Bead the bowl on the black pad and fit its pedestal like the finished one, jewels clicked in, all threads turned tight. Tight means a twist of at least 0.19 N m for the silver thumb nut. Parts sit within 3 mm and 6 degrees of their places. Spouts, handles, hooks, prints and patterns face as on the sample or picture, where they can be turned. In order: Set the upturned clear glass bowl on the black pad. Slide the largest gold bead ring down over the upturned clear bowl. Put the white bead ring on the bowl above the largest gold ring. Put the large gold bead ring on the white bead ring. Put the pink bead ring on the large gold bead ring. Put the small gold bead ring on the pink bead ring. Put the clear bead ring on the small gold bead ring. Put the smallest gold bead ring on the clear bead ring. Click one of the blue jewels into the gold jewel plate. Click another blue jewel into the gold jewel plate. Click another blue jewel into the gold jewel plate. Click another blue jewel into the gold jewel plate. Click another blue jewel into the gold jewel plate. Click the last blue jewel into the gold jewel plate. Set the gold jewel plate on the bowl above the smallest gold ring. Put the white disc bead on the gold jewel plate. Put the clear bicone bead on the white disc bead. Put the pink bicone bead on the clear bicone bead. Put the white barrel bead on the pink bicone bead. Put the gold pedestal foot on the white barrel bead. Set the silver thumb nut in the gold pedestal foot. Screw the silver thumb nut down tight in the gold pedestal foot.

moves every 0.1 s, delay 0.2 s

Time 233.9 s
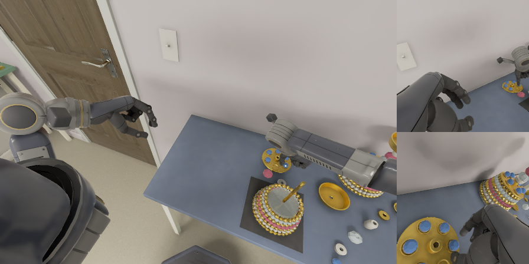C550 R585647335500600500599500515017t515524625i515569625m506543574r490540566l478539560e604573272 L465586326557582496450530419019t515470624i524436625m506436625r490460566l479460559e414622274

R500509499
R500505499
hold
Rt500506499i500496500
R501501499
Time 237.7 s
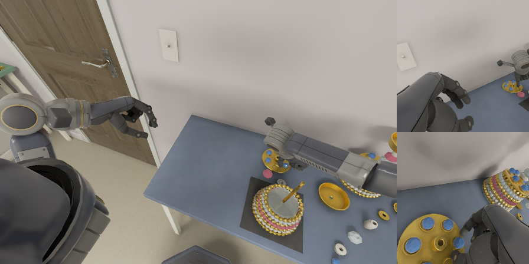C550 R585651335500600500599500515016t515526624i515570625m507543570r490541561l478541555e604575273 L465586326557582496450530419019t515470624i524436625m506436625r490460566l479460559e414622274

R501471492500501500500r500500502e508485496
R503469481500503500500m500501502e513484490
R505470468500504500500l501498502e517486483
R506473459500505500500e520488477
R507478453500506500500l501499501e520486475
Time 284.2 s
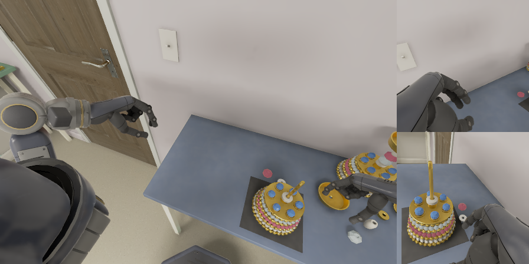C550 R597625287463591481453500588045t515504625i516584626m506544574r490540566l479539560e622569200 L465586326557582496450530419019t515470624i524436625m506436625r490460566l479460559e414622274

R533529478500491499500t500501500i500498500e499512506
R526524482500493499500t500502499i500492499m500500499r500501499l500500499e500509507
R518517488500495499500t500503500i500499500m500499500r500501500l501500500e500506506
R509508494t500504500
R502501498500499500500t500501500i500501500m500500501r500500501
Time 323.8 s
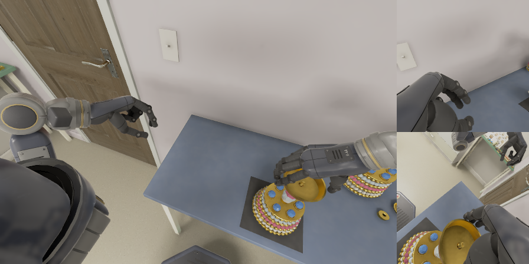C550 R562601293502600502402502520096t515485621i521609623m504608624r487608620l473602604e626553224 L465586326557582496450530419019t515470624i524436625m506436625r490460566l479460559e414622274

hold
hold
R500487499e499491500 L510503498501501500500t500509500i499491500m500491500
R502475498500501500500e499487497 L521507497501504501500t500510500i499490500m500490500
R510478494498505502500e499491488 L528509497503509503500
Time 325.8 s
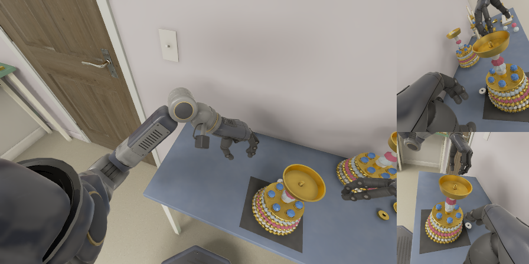C550 R596607275467593484445495583096t515484620i521606624m504610623r487610620l473603603e618558187 L532611320524596486403522491039t515480624i523426625m506426625r490460566l479460559e435613309

R510524494495512504500 L539526497506515504500
R506517495496509503500 L538528497505515504500
R502508498 L536530497505516504500
R500501499500501500500 L535531497505516504500
L535531498505515504500
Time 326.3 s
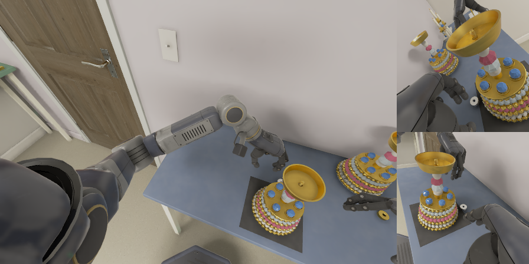C550 R602621272455588484467500594096t515484620i521606624m504610623r487610620l473603603e615565183 L554625318511599491403513522039t515480624i523426625m506426625r490460566l479460559e453606319

L533529497505514504500
L526522497505511503500
L518515498504508502500
L508507499
R498499500 L501501500500501499500
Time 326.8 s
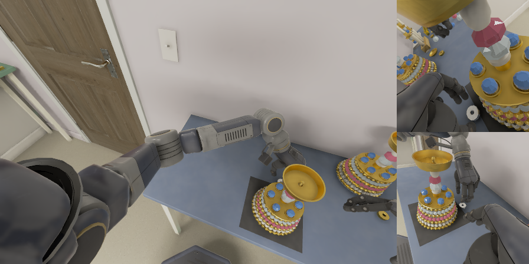C550 R603621271454588485468500595096t515484620i521606624m504610623r487610620l473603603e614565183 L572642317500600499413501549039t515480624i523426625m506426625r490460566l479460559e475600319

hold
L498499500500500500500
hold
L499501499
L499509500
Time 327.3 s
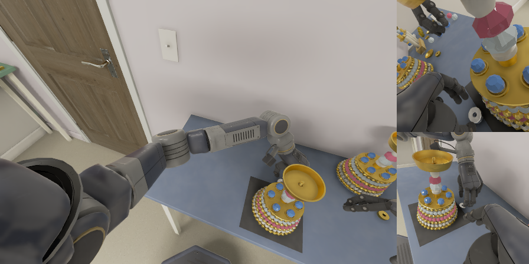C550 R603621272454588485468500595096t515484620i521606624m504610623r487610620l473603603e615565183 L575644317500600500415500552039t515480624i523426625m506426625r490460566l479460559e479599318

L498516500e500503498
L498519500
L498517500
L499510499
hold
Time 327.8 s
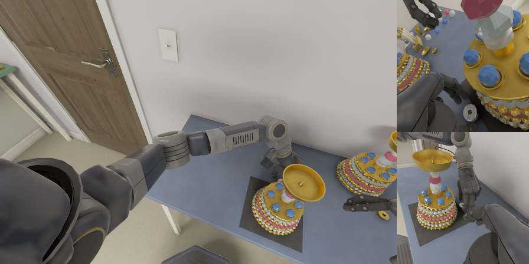C550 R603621272454588485468500595096t515484620i521606624m504610623r487610620l473604603e615565183 L575650318500600500415500552039t515480624i523426625m506426625r490460566l479460559e479600318

Li500499500
Lt500496500i500503500m500504500
Li500504500
Lt500496500m500504500
Rl500503498 Lt500497500i500505500m500504500
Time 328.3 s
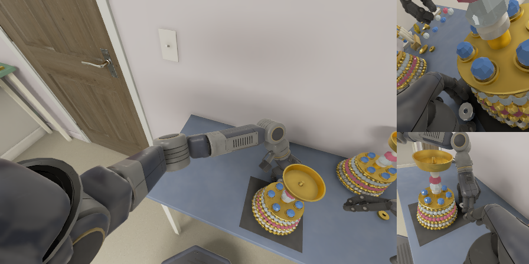C550 R603621272454588485468500595096t515484620i521606624m504610623r487610620l473604602e615565183 L575653317500600500415500552036t515479624i524427625m506428625r490460566l479460559e479601317

Lt500497500i500505500m500504500
Li500506500m500504500
Lt500497500i500507499m500504500
Lt500500501i500507499m500505500
Lt500502500i500507499m500499500
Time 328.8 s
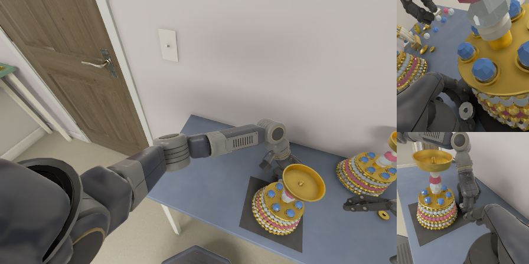C550 R603621272454588485468500595096t515484620i521606624m504610623r487610620l473605602e615565183 L575652317500600500415500552028t515475624i524430626m506433625r490460566l479460559e479601317

Rl499502498 Lt500497499i499502499m500501499
Lt501489497i499503499m500503498r500500498l500500499
Lt501482495i499506498m500507497r500500497l500500497
Rl499502499 L498499500i499508498m500508497
L498494500r500500497
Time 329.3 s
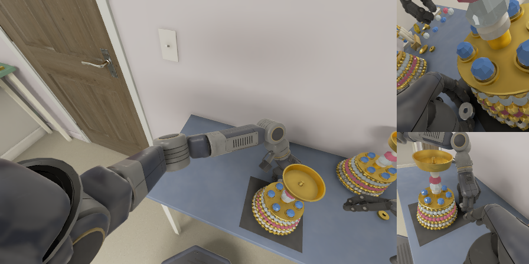C550 R603621272454588485468500595096t515484620i521606624m504610623r487610620l473604602e615565183 L575653317500600500415500552024t515474624i524434625m506435625r490460565l479460559e479601317

L498488499r500500497l501499498
Rl500503498 L499482499l501499498
L499479500t502485496r500500497l500499498
L499480499
L499484499r500499497l500500498
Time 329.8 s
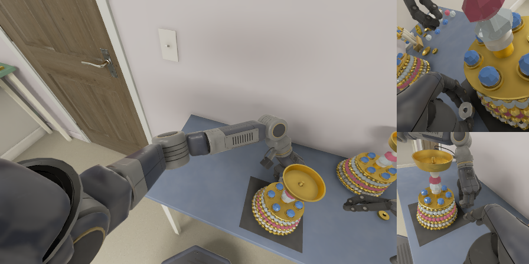C550 R603621272454588485468500595096t515484620i521606624m504610623r487610620l472607600e615565183 L575647317500600500415500552023t515473623i524434625m506435625r490460561l479460555e479600318

L499490500
L499496500l500499498
L499499499r499499499
hold
hold
Lr500499499l500500499
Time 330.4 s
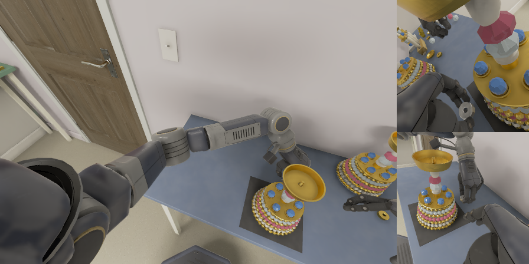C550 R603621272454588485468500595096t515484620i521606624m504610623r487610620l472608600e615565183 L575642317500600500415500552023t515473624i524434625m506435625r490458557l478458552e479598319

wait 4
Rt500501501i501502499m501499500r500492502
Rt500502502i502501500m502498501r500460498l501478508
Rt500504502i503500500m502497501r502434472l505446500
Rm502497502r503443451l507434473
Rr502472452l505456454
Rr501495473l502484464
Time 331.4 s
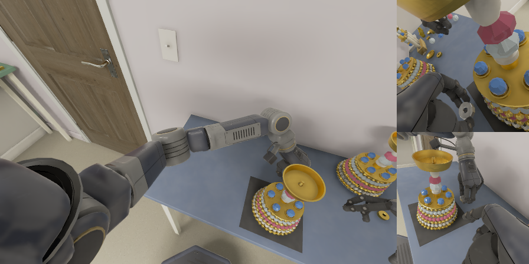C550 R603621272454588485468500595096t515486622i523605625m506608624r488554606l475568606e615565183 L575642317500600500415500552023t515473624i524434625m506435625r490458556l478458551e479598319

hold
Rl501500498
Rr500500499l501500498
Rr500500499
hold
Rt500504501i500499500m500498500l500501498
R495499502500502502500t499516502i500491500m500490500 L498491498
R490498507499505506500t499518502i500490500m500488500 L497479497e499491506
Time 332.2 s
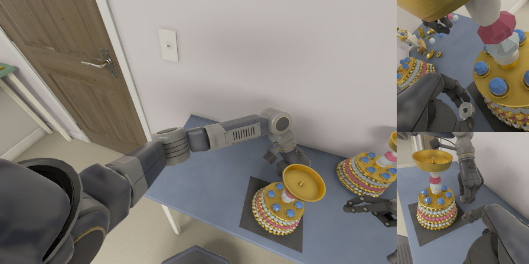C550 R603621272454588485468500595096t515488623i523603625m507607625r490540566l479538562e615565183 L575642317500600500415500552023t515473624i524434625m506435625r490458556l478458551e479598319

R486497511499507511500t500514501m500489500 L497467496e499486508
R483497513499508514500t500511500i501491499m500488500 L497459495e501483509
R482497514498509514500t500504500i500489500m500488500 L496454494
R481497515498510514500t500505500i500496500m500490500 L496453494
R480496515499510515500i500496500e499513503 L496453494
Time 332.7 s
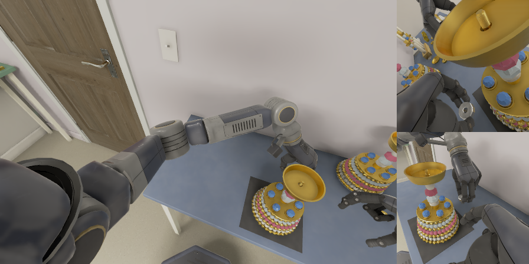C550 R597620276440579489478497597069t515507625i523590625m506592625r490540566l479539560e615569184 L574629316500600500415500552023t515473624i524434625m506435625r490458556l478458551e479592322

R480497515499510515500t500502500i500499500m500500499l500500499e499512503 L496453493
R480497514498510515500t500498500i500499500m500499500 L495453492
R481497514498510515500t500501500i500499500m500498500 L494454490
R481497513499510514500t500507500i500496500m500495500r500500498l501500499 L490461482e500481505
R481498512499509513500t500499500i500499500m500499500r500501500l501500500 L484471472
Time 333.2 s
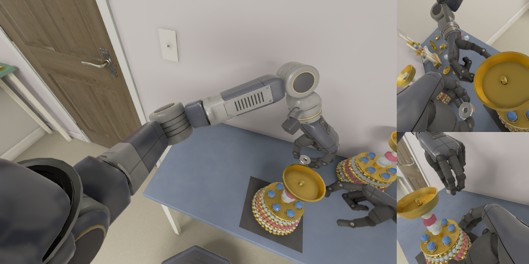C550 R586618286419559499497497600057t515511625i524583625m506583625r490540566l478539559e614576185 L572602313500600500415500552023t515473624i524434625m506435625r490458556l478458551e481581326

R480500509499506509500t500500499m500501500r500500501 L480486467
R478502506500503504500i500501500r500500501l500500501 L480501467
R476503504500501502500e500503502 L484511474
R475503503 L490515484
R476504503 L495511494
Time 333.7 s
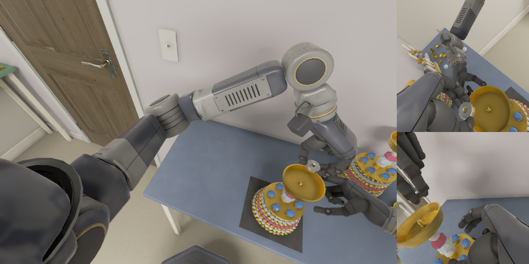C550 R575617292409541510511500599054t515513624i524582626m506581625r490540566l479539559e611584185 L564591298500600500415500552023t515473624i524434625m506435625r490458556l478458551e479578328

R477504502 L498505498
R484502500
R493500500
hold
R499500499
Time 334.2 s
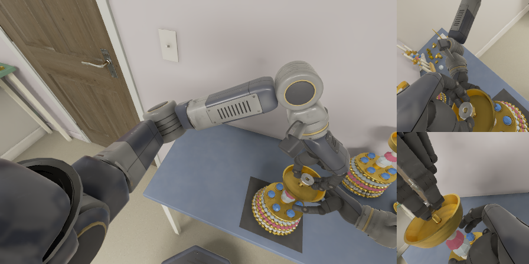C550 R563620294409540510511500599054t515513624i524582626m506581625r490540566l479539560e611586186 L562596294500600500415500552023t515473624i524434625m506435625r490458556l478458551e477582327

hold
R499499500 L498501500
L498503500
R500499500 L498505500
L498506500
L499507500
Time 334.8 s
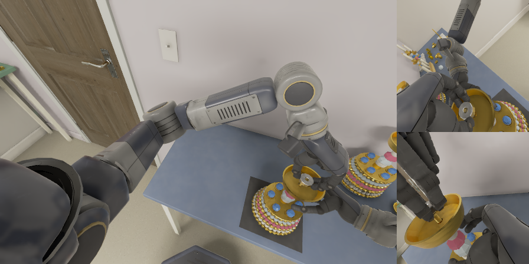C550 R563620294409540510511500599054t515513624i524582626m506581625r490540566l479539560e612586187 L562596294500600500415500552023t515473624i524434625m506435625r490458556l478458551e476583327

L499506500
L498504500500505500500
L498501499500512500500
L498501499500525500500e511493499
L498501499500540500500
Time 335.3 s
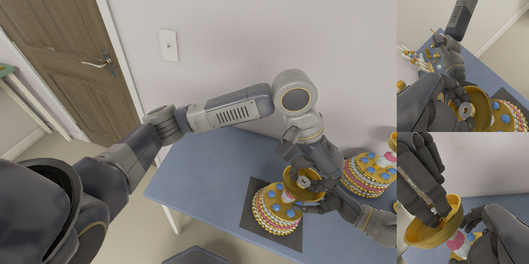C550 R564620294409540510511500599054t515513624i524582626m506581625r490540566l479539560e612586187 L562600295500600500416500555023t516473624i524434625m506435624r490458556l478458551e476585327

L498500499500538500500
L498500499500526500500t501486497r500499500
R498499500 L498500499500514500500t500494499i499503499m500503499
L498499500500506500500t500501500i500499500m500499500r500501500
L498498500t500501500i500498500m500498500r500501500
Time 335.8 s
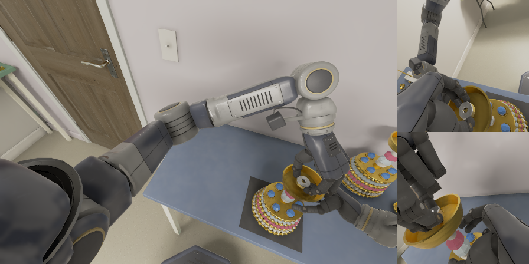C550 R563619294409540510511500599054t515513624i524582626m506581625r490540566l479539560e611586187 L562599294500600500458500591023t516473624i524434625m506435624r490457556l478458551e485580325

Rt500502501i500498500m500498500 L498498500501499500500t500503500i500497500m500497500
Rt500506501i500495500m500495500 L498497499500494500500t500504500i500496500m500497500
Rt500505500 L498497499500487500500t500503500m500497500
Rt500505500i500495500m500495500 L498499499500475500500m500496500r500500502l500501501e482506506
Rt500504500i500495500m500495500 L499500499500461500500t500501500i500498500r500501504l500501504
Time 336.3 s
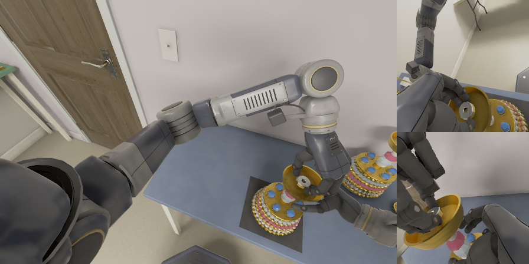C550 R563619294409540510511500599050t515515625i524580626m506579625r490540566l479539560e612586187 L562599294500600500459500591030t516476624i524430625m506432625r490458556l478458551e485580325

Rt500504500i500495500m500495500 L498499499500454500500t500501500l500501503
Rt500504500i500495500m500495500 L498499499500452500500r500501506l501501505
R499500499t500504500i500495500m500495500 L499499499500452500500t500501500m500499500
Rt500504500i500494500m500495500 L500499498500452500500r500501505l500500503e498492504
Rt500505500i500494500m500495500 L500499498500452500500r500500502l500500502
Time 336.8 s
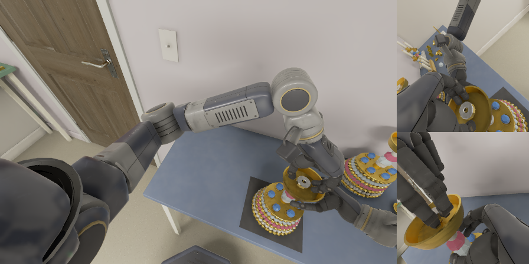C550 R563620294409540510511500599035t515522625i524572626m506571625r490540566l479539560e612586187 L562599294499600500409499542036t515478624i524427625m506428625r490459561l478460555e475584328

Rt500505500i500499500m500501500 L499499499500452500500r500500502
R499500499t500501500i500497500m500499500 L499499499500452500500
R499501499t500507498i499494498m500496498r500500499l500500499 L500499499501452500500l501500501
R498501499t501513496i499490497m499491497r500500497l500500497 L500500500501461500500e531484489
R498502499t501517495i498489497m499490497l501500497 L499500500500475500500l500501501e518480495
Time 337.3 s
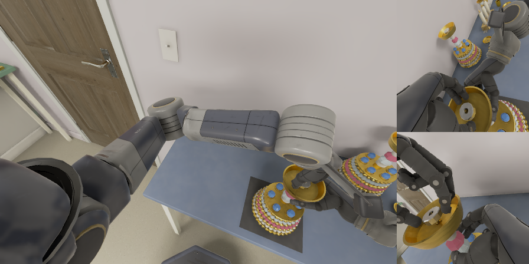C550 R564620294409540510511500599028t515526625i524568626m506569626r490540566l479539560e612586187 L562598294500600499412499453037t515479624i524427625m506427625r490460566l478460558e482578327

Rr500500497 L498499500500487500500l500501501
Rt500515496m500491497r500500497l501501498 L498499499500495500500
Rl501500498
Rr500500497l500500498
Rt499515496r500500497l500500498 Li500501500m500501500
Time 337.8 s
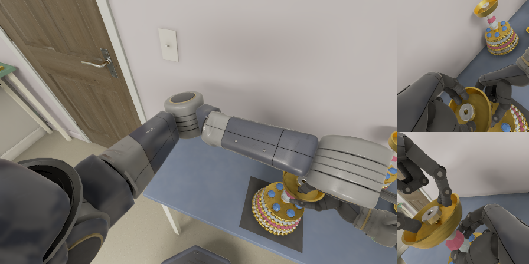C550 R563620294409540510511500599024t516528624i523567626m506567625r490540562l479540556e612586187 L562598294500600500439500421037t515479624i524427625m506427625r490460566l479461560e491572324

L499500499t500496500i500505500m500504500e499497501
Rr500501497l500501498 L498502498500499500500e500493501
L498502498i500505500m500504500e499492502
R499501498500500499500 L499500499500501500500t500497500i500505500m500504500e497493503
Rr500501499l500501499 L499499499500506500500i500505500m500504500e494496504
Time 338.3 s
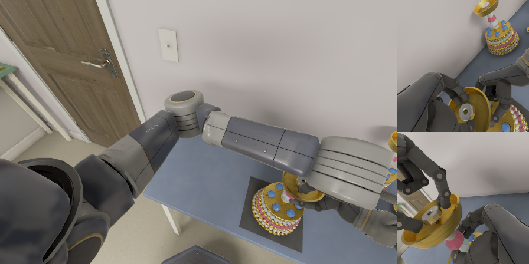C550 R563620294409540510511500599024t516528624i523566626m507567625r490540559l479540553e612586187 L562599294500600500440500420030t515476624i524431625m506430625r490460566l479461560e491571324

L498499499500512500500t500502500i500505500m500504500
L498500499500525500500t500499500i499501500m501500500
Rt498514496i500492498r499501499l500501499 L498500499500539500500t500494499i499503499m500502499r500500499l500500499e465508515
Rt497514496i500496499m499490497 L497500499500547500500t500488498i499505498m500504498r500500497l501500497
L498499499500548500500t500488497i499507498m500505498
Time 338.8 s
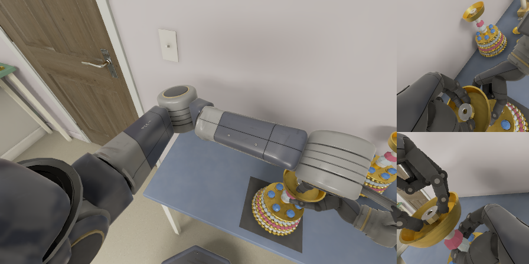C550 R563620294409541510511500599021t517529624i523563625m507567625r490541557l478541552e611586187 L562599294500600500424500435026t516476624i524435626m506434625r490460566l479461560e485570327

L498499499499548500500t500489497i499508498m500506498r500500497l501499497
L498499500499548499500r500500497l501500497
L499499500499548499500m500507498
Rt496514496r500501500 L499499500500549500500r500500497l500500498e510503497
L498499500500549500500
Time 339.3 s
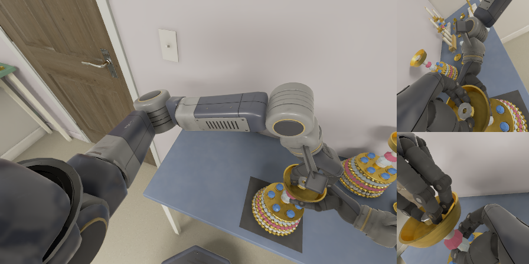C550 R563620294409541510511500599021t517529624i523563625m506567625r490542556l478542551e612586187 L562600294499600500402499519024t516473624i524435625m506434625r490460562l479461556e471577331

L498499500499548500500m500506498r500500497l500500498
L499499500499538499500
L499498500500525499500t500490498i499507498m500505498l500500499
Rt495514496i500497499 L498498500501514500500t500495499i499503499m500502499e511492497
L499499500500506500500t499500500i500499500m500499500r500500501l500500501
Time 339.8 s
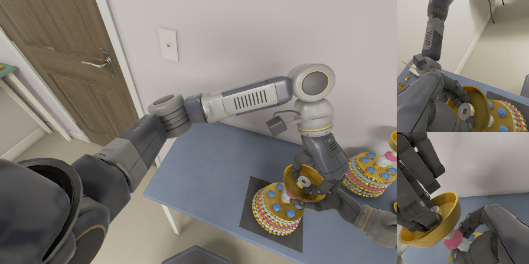C550 R563620294409541510511500599021t517529624i523563625m506567625r490543556l478542551e611586187 L561599294500600499451501587024t516474624i524435625m506434625r491460558l479461553e481577327

L499498500t500502500i500498500m500498500
L498498500500499500500t500503500i500497500m500497500
L498498499501493500500t500504500i500497500m500496500
L499498499500487500500i500494500m500496500r500500502l500500502
L499499499500475500500m500497500
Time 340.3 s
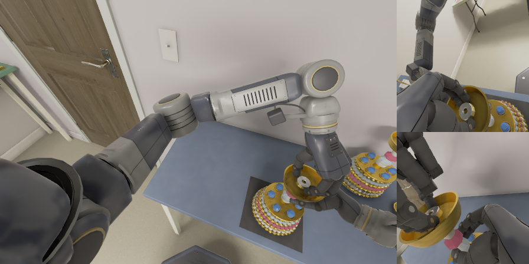C550 R563620294409541510511500599021t516529624i523563625m506567625r490543556l478542551e612586187 L561599294500600499463500593028t516476624i524432626m507432625r491460559l479461553e484575327

L499500500501461500500i499497500r499499504l500499504e473504509
L498500499500454500500r499500504l500500503
Rt495513496m500489496 L498499499500452500500t499501500r500499503l500500504
L499499498500452500500r500500502l500500502
L500499498500452499500r500500502e497487504
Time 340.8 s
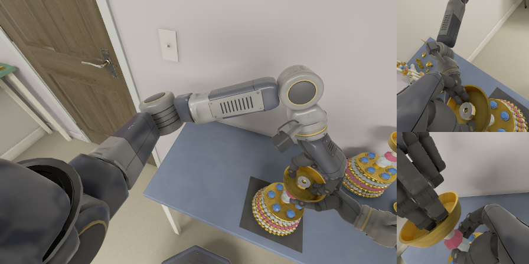C550 R563620294409541510511500599021t516529624i523563625m506567625r490543556l478542551e612586187 L562599294499600500418499558036t516479624i524427626m507427625r490460563l478460557e474577330

L500499499500452499500
L499499499500452500500
L500499499500452500500e532483492
L500499500500452500500
L499499500500461500500
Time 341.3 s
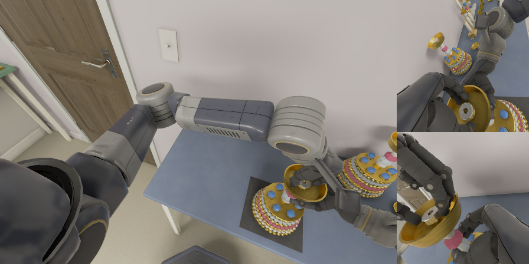C550 R564620294409541510511500599021t516529624i523563625m507567625r490543556l478542551e612586187 L562599294500600500405500470037t515479624i523427626m507427625r490460566l478461559e476570331

L499500500500474500500
L499500500500487500500e513495493
Rt494513495i500497499
L498500499500499500500
L498500499
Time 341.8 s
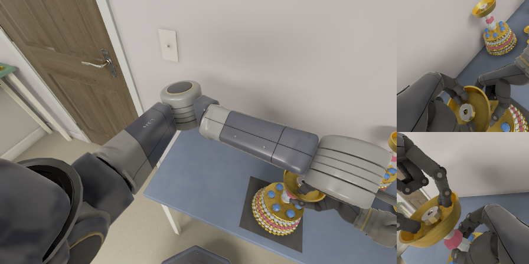C550 R563620294409540510511500599021t516529624i523563625m507567625r490543556l478542551e612586187 L562598294500600500439500421037t515479624i523427626m507427625r490460566l478461559e490566325

Lt500499500i500502500m500501500
L499500499t500496500i500506500m500505500
L498502498500499500500
L498502498t500496500i500506500m500505500
L499501499500501500500t500497500i500506500m500505500
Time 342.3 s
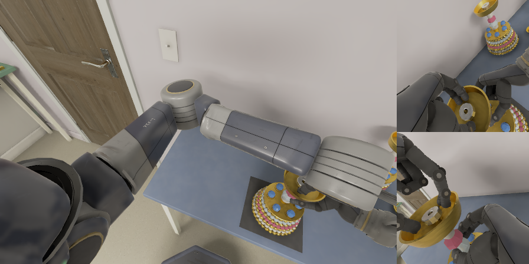C550 R563620294409541510511500599021t516529623i523563625m507567625r490543556l478542551e612586187 L562598294500600500439500421034t515478624i523429626m507429625r490460566l478461559e490565325

L499500499500506500500t500497501i500501500m499500500
L498500498500513500500t500497500m500499500
L498500498500525500500i500504499m500502499
L498500499500539500500t500494498i499508498m500507498r500500498l501500498e466507514
R499501500 L498500500500546500500t501490497i499510497m500509497r500500497
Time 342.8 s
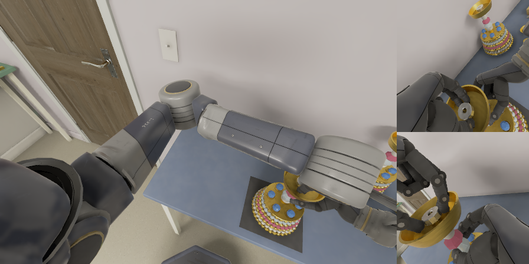C550 R563620294409540510511500599021t516529623i523563625m507567625r490543556l478542551e612586187 L562599293500600500432500426026t515474625i524433626m506431626r490460566l478461559e488566326

Ri501498500m499489495 L498499500499548500500l501500497
L498499499499548500500i499508498m500507498r500500497
L498499499500548500500t501489497r500500497l501500498
L498499500500548500500l500500498
L498499500499548500500i499507498r500500497l500500498e509507496
